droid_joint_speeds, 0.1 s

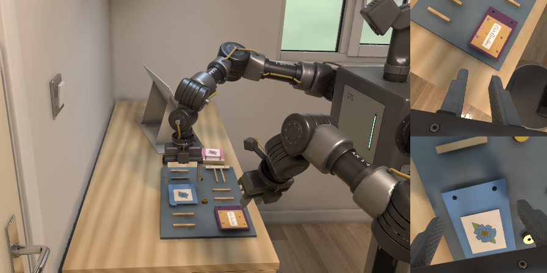R joints 103 10 -116 73 -71 19 66, 612 -139 871, 0 0 -100, -100 5 0, 92. L joints 87 51 -70 122 -71 10 -89, 482 180 976, 14 -55 -82, -97 -26 1, 28. Torso joints 657. Base. Camera 747 1015 1483, -16 -91 -37, -99 16 4

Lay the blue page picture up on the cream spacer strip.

[-0.10, -0.01, -0.01, 0.02, 0.07, -0.11, 0.00, 0.16, 0.00, 0.02, 0.01, 0.02, 0.00, 0.00, 0.00, 0.75, 0.000, 0.000, 0.000, 0.00]
